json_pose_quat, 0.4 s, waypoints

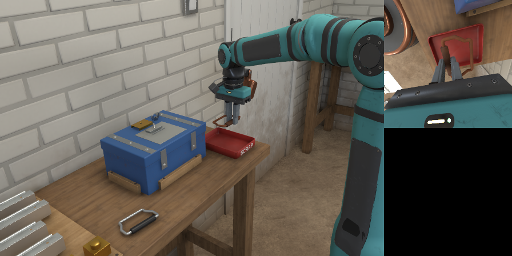R 560 -235 116, 0 1 -100, 100 1 0, 15. Camera -47 669 603, 60 -68 -43, -76 -64 -4
{"arm": {"position": [0.560, -0.235, 0.116], "rotation": [0.003, -0.702, -0.712, -0.005], "gripper": 0.015}}

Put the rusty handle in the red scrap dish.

{"arm": {"position": [0.556, -0.246, 0.056], "rotation": [0.000, -0.702, -0.712, -0.003], "gripper": 0.000}}
